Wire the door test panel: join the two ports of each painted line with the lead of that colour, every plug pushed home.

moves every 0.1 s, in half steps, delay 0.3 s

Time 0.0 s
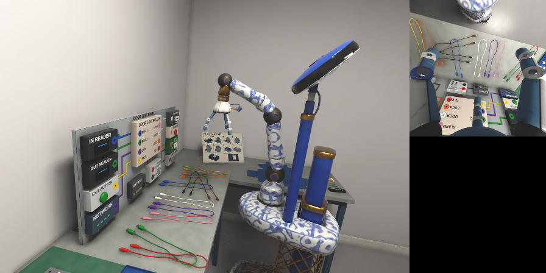C513 R523555533500600501450501413142t500418647i571541647m429541647e593533542

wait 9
R498500501
R491500503t500506500i495497500m505497500
R484500504t500512500i490494500m510494500
R486500503t500511500i490494500m510494500
Rt500509499i491495499m509495499
Rt500506500i491495500m509495500
Rt500505500i490495500m510495500
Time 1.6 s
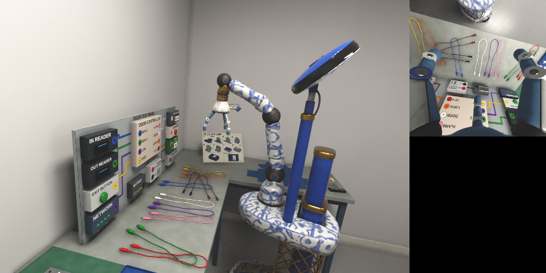C513 R521555533500600501450501413130t500427647i563537647m437537647e590533543

Rt500506500i490494500m510494500
R500498500t500507500i490494500m510494500
R500488500t500508500i490494500m510494500e502488499
R500474500t500508500i490494500m510494500e502472499
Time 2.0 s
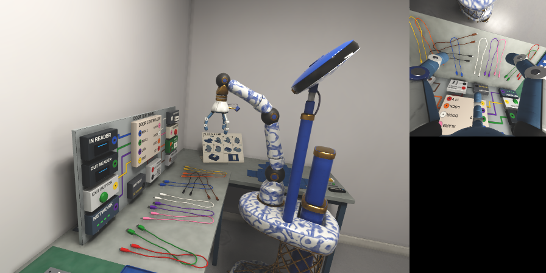C513 R521555533500600501450501413111t500434647i554531647m446531647e590533543

R502458499t500508500i490494496m510494496e500460500
R502448499t500508500i490494492m510494492e494458502
R500448500t500509500i490494488m510494488e494458502
R499456503t500510498i490494489m510494489e498458501
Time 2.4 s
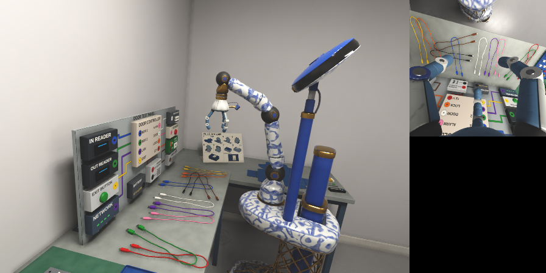C513 R521552533500600501450501413087t500443647i542524647m458524647e590530543

R500462500t500512492i490495493m510495493e502458499
R500474500t500512489i491495497m509495497e510460498
Rt500512488i495497499m505497499
Rt500510493i495497500m505497500
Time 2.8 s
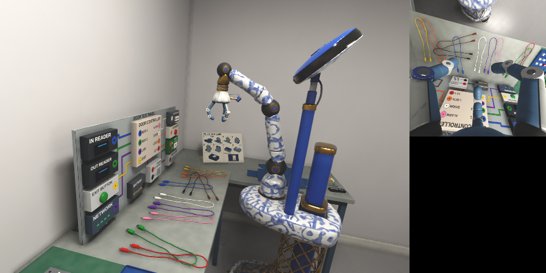C513 R521540533500600501450501413056t500456646i528516634m472516634e589519543

Rt500508496i496497500m504497500
Rt500506499i496497500m504497500
Rt500505500i497498500m503498500
R500498500t500505500
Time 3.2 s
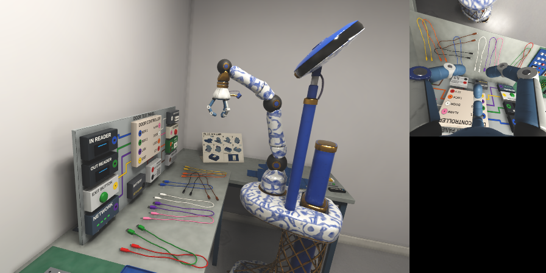C513 R521538533500600501450501413035t500471633i520512633m480512633e590516543

Rt500502500 B501503503
Rt500505498i494497497m506497497 B505512511
Rt500501500i500501500m500501500 B511525524
Rt500502499i497499498m503499498 B516537536
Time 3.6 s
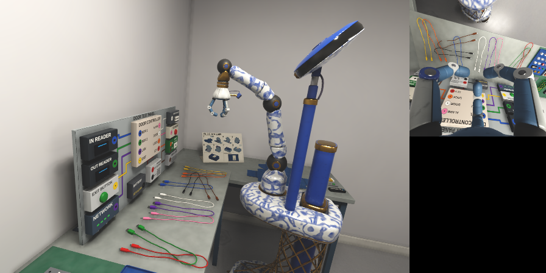C513 R521538533500600501450501413025t500477633i517509633m483509633e589516543

Rt500501501i503502501m497502501 B520547545
Ri502501501m498501501 B521553550
B522555552
B521552550
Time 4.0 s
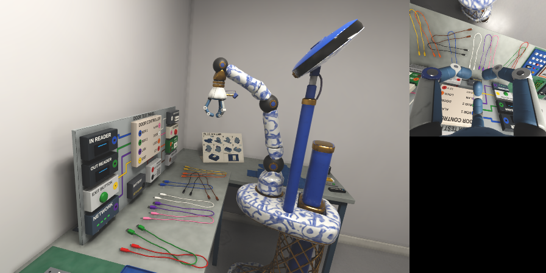C513 R511538517500600500458500409020t500479632i515509631m485509631e576516530

B519546545
B515536535
B510523522
B504509509
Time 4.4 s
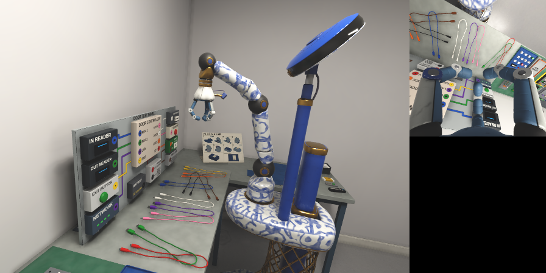C513 R495538484500600501472501404023t500480633i516510633m484510633e559516507

hold
hold
hold
hold
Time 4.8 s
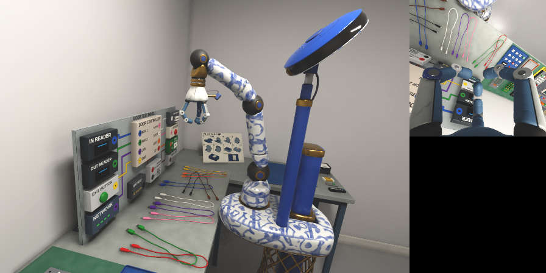C513 R491538471500600501478501403023t500480633i516510633m484510633e554516501

hold
hold
hold
hold
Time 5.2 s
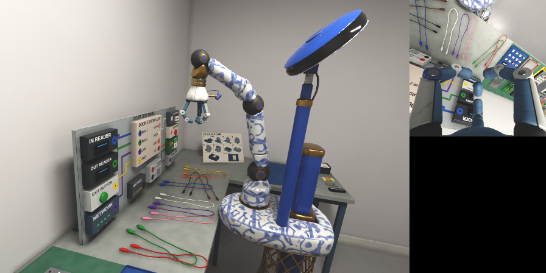C513 R491538472500600501477501403023t500480633i516510633m484510633e555516501

R494508498498502500500
R476526495496506498500
R453552491490512495500
R431582488483518491500e453512517
R417610487477526487500e441518527
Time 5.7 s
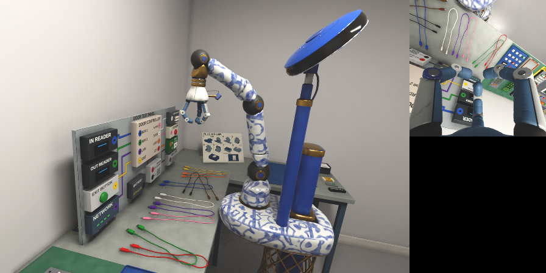C513 R490539472500600500476500403023t500480633i516510633m484510633e553517501

R409636487471536484500e432524536
R407658485465548480500e429532550
R413672487457558478500e428542566
R423676490450570473500e433552584
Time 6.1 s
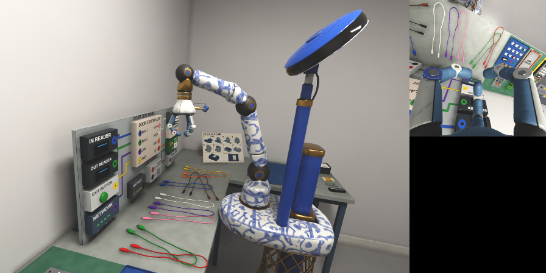C513 R475559468508599486461490409023t500480633i517510633m483510633e541521506

R436670496448582467500e439562601
R448656499446592463500e452570619
R460636504444598457500e471580630
R473612512443602451500e489590635
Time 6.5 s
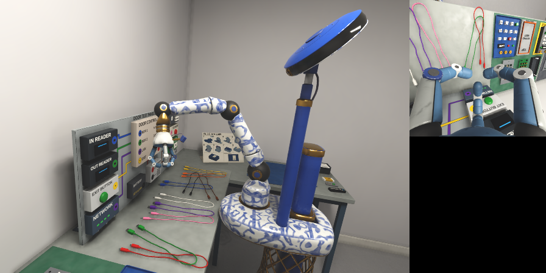C513 R458596464512587451422478442023t500481633i517510633m483510633e525532523

R479588521445604447500e512596638
R488564533447602445500e531602634
R496544542449596445500e549604625
R505530548451590447500e560604611
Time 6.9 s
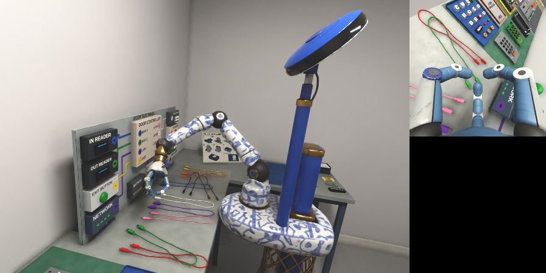C513 R449622464489559420401502515023t500481633i517510633m483510633e521551550

R515518551453580448500
R523510553457570454500
R525502549462558460500
R524500545468548468500
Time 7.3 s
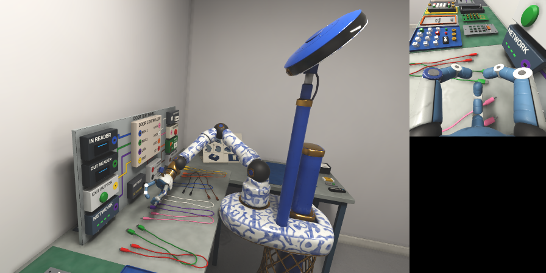C513 R447630473452541422442552563023t500481633i517510633m483510633e533572574

R524498537476538473500e552554527
R522498527483528481500e541534520
R513498515487518489500e523524509
R504500508e510514503
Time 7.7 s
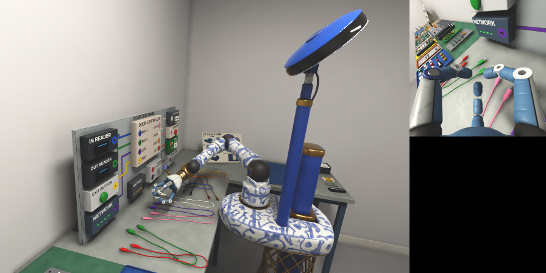C513 R452631484434538436487579560023t500481633i517510633m483510633e547588584

Re502504500
R500498500500500500500
hold
hold
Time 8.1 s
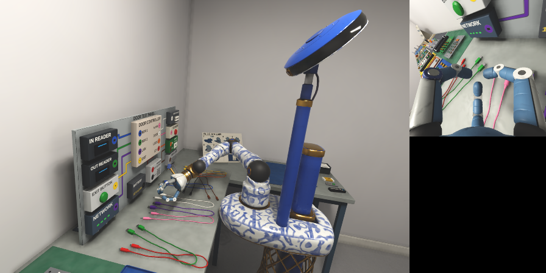C513 R454631487430539441500584555023t500481633i517510633m483510633e550592585

Re500514500
Re504540504
R500500500e506558504
R502502500e508570502
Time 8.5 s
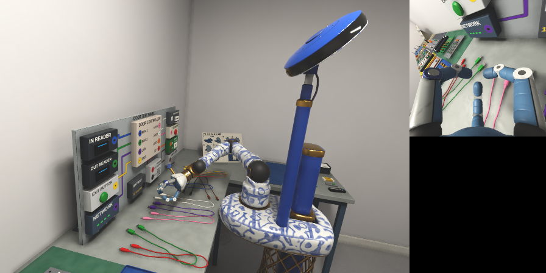C513 R454630487430539441500584555023t500481633i517510633m483510633e550593586

Re508584496
R500500498e505592490
R500500498e503570490
Re502532494
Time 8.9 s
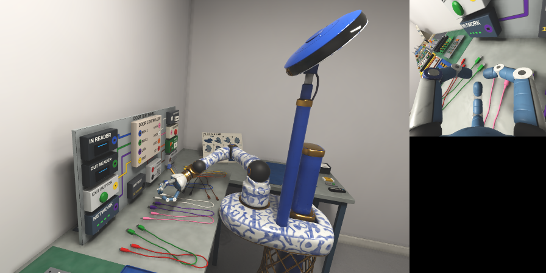C513 R455631487429539441500584555023t500481633i517510633m483510633e552607586

hold
hold
hold
R511488511e514488505
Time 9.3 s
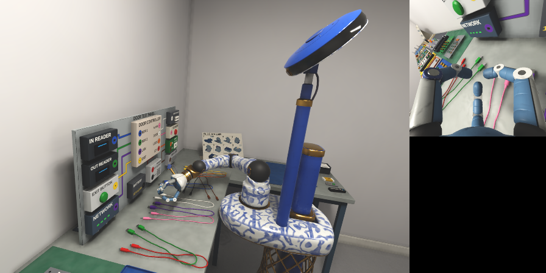C513 R455630487429539441500584555023t500481633i517510633m483510633e553616584

R522476527500498498500e535462516
R533464556504494492500e559400525
R541456586505492486500e583380523
R540458606507488482500e585438511
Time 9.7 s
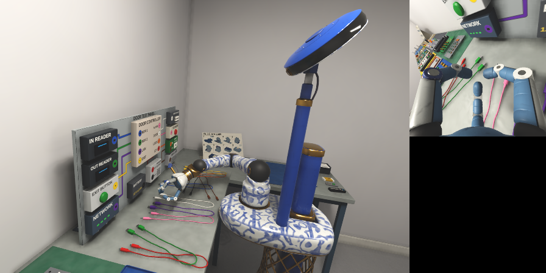C513 R457628490430539441500583555023t500481633i517510633m483510633e556613586

R536466614509484479500e564492502
R532476616511480475500e540508502
R533484620513480473500e516500501
R531496622514478471500
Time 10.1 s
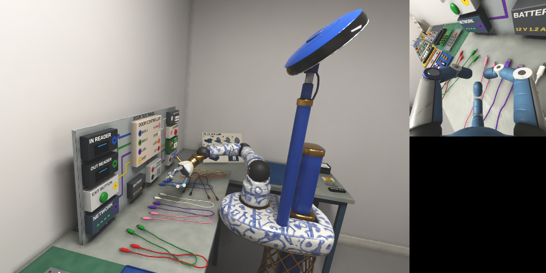C513 R465621511440552439506579561023t500481633i517510633m483510633e573599589

R529506625516478471500
R525520623517478473500
R525532621519480473500
R524550615519482473500
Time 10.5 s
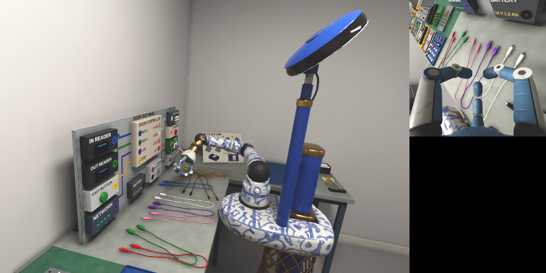C513 R473620537462568438511571570023t500481633i517510633m483510633e575597589

R522566603519482475500
R516578573517484481500
R510584543515488485500
R505570518511494489500
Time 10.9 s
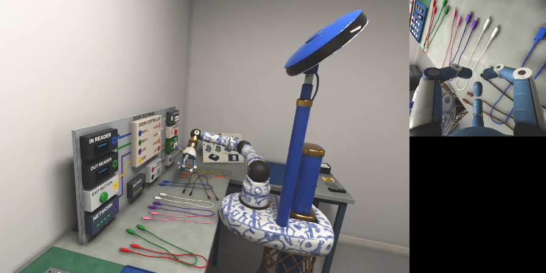C513 R478630562483580442513560579023t500481633i517510633m483510633e568594589

R502544500
R500522496
hold
hold
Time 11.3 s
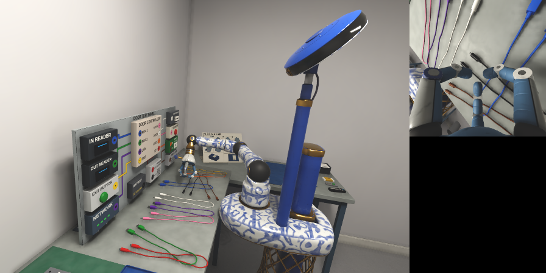C513 R480645567493585447513553584023t500481633i517510633m483510633e565597589

hold
R501510488
R501524476
R500538466
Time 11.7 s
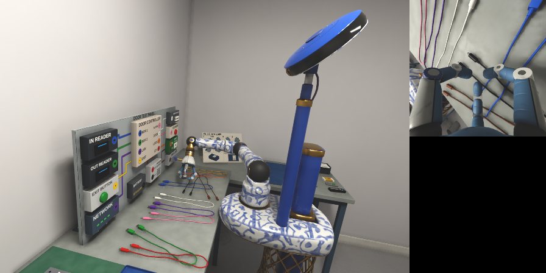C513 R480646567493585448513553584023t500481633i517510633m483510633e565597589

R500546458500502500500e504534500
R500544466
R501538478
R501528490
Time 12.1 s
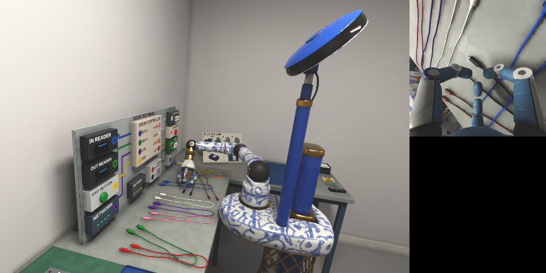C513 R480653560492585448513553584023t500481633i517510633m483510633e565602589

R500518496
R500508498
hold
R500500500
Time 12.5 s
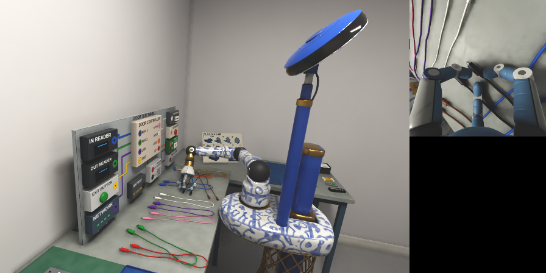C513 R480660557492585448513553584023t500481633i517510633m483510633e566605588

hold
hold
hold
R500502500
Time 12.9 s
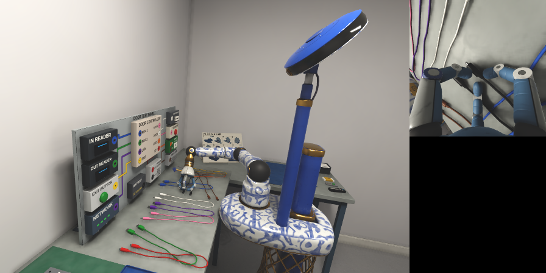C513 R480660557492585448513553584023t500481633i517510633m483510633e566606588

R500502500498502500500
hold
R500502500
hold
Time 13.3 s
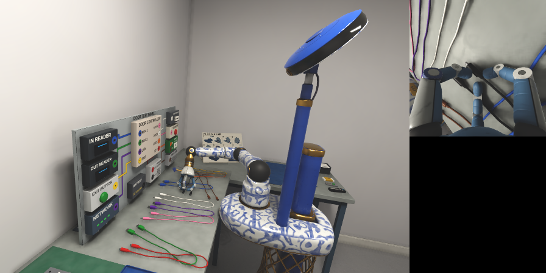C513 R480660557492585448514553584022t500481633i517509632m483510632e566606588

hold
R500504500500500500500
Ri500502501
R500502498
hold
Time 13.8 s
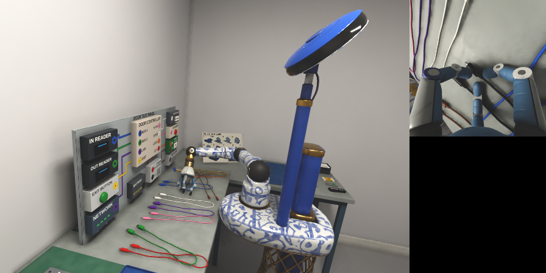C513 R480660557491585447514553584022t500481633i517509632m483509632e566606588

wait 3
R498504502i501502501
R496506504t500503500i498500501m502499501
R496506504t500505500i496499501m504498501
Rt500505500i496499501
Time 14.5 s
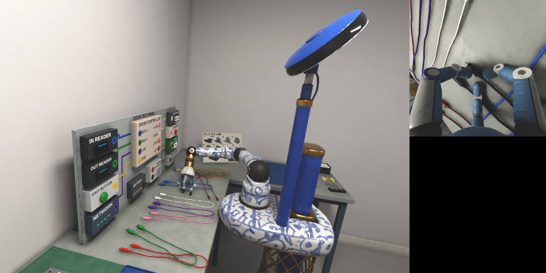C513 R479660557491585448514553584022t500480633i516509632m483509632e566606588

Rt500502500i495499500m505499500
Rt500499500i495498500m505498500
Ri495498499m505498499
Ri495498500m505498500
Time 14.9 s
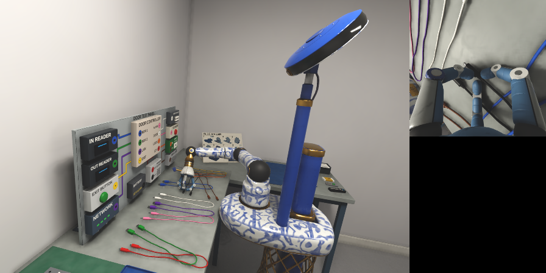C513 R479660558491585448514553584014t500484632i512506633m487507633e566606588

Ri500501500m505498500
Ri499500500m501500500
Rt500504499i494498496m505498496
hold
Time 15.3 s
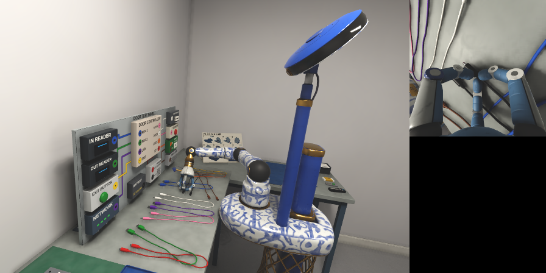C513 R479660558491585448514553584008t500483632i509504633m491504633e566606588

R500498498
R500492498
R500486498
R500482500t500502499i493497496m507497496
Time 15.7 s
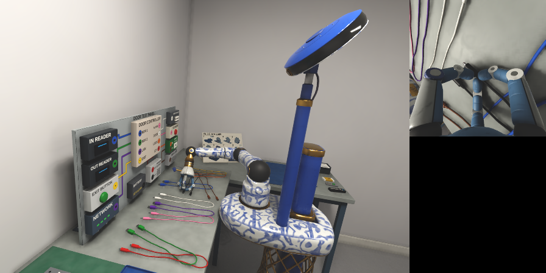C513 R479660558491585447514553583007t500485631i509504633m492504633e566606588

R500476500t500503499i492497495m508497495
R498470500t500503499i491496495
R500472500500498500500t500503499i490496494m509496494
R500478500t500503499i489496493m510496493
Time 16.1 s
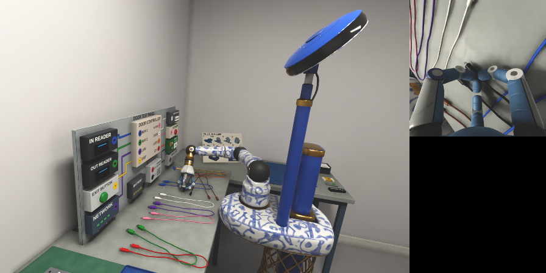C513 R479656558491585447514553583004t500488630i509503633m492503633e566604588

R500486500t500503499i488496492m512496492
Rt500503499
Rt500504498i487496491m513496491
Ri486495490m514495490
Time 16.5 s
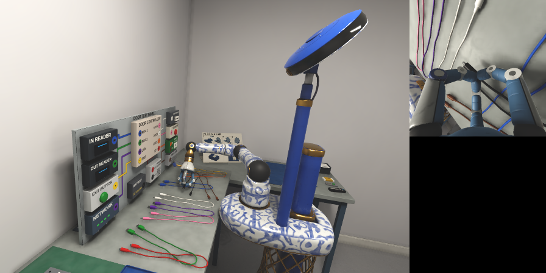C513 R479652558492585448513553584002t500490629i508502633m491502633e565601589

R500498500t500505497i485495489m515495489
R500490502i484494488
R500480504t500506497m516494488
R503464512498502500500i483494487m517494487
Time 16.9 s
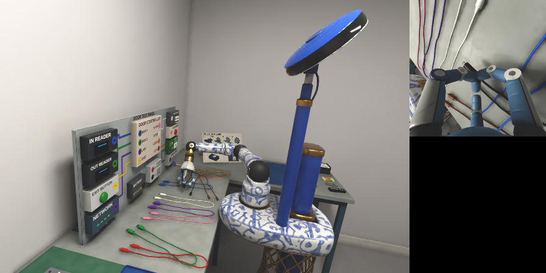C513 R479652558492585447513553584002t500491629i508501633m491501633e565601589

R505450522496508500500t500507496i482493486m518493486
R510438536492518502500
R515430545488526503500t500507495i481493485m519493485
R519422559482534505500e546494501
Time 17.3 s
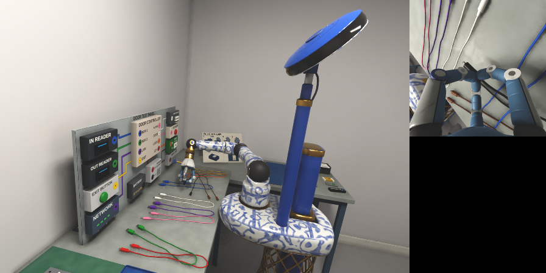C513 R479644560490584447515554583001t500491630i508501634m492501633e567598589

R522418569480540507500t500509494i479492482m521492482e556492499
R524418573480540509500i479491482m521491482e556488497
R522416573482540509500t500510493i478491481m522491481e550490495
R522416573483540511500i477490480m522490480e550488493
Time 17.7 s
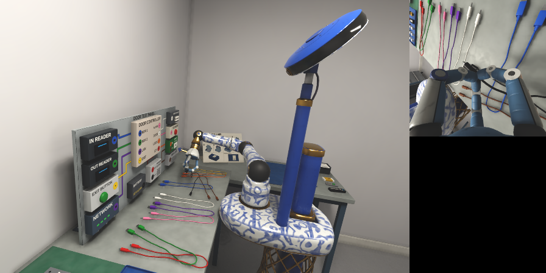C513 R483628572474577442532564570001t500491630i508501634m492501634e577594589

R524418573483540513500t500511492i477490479m523490479
R524416571485540515500t500512492i476490478m524490478
R522414569487542515500t500512491i476490477m524490477
R520412565487542517500
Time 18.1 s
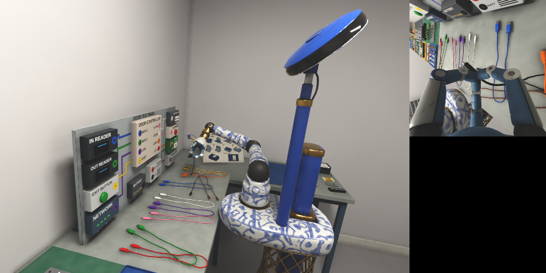C513 R487609588450566444544575549001t500492630i508501634m492501634e588591587

R519410561487540517500t500512491i475489476m525489476
R519408559489540519500
R519406555491542519500
R519402551493542520500
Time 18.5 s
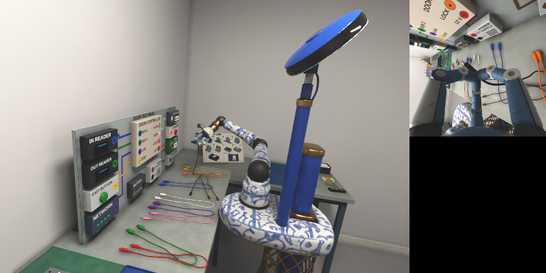C513 R491589603428554457546584527001t500492630i508501634m492501634e597587585

R517400545495540520500
R512398541497542520500
R512396535497542520500
R512394529499542522500
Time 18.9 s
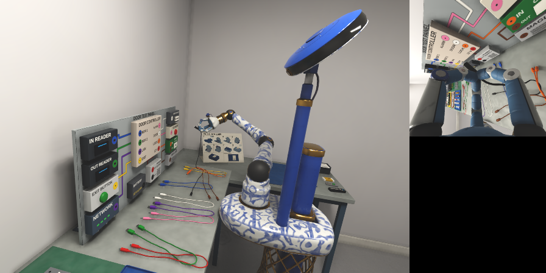C513 R495568615411540479539592509001t500492630i508501634m492501634e605581581

R509392526501542522500
R507390520503542522500
R507388516505542522500
R505388512505542522500e517410439
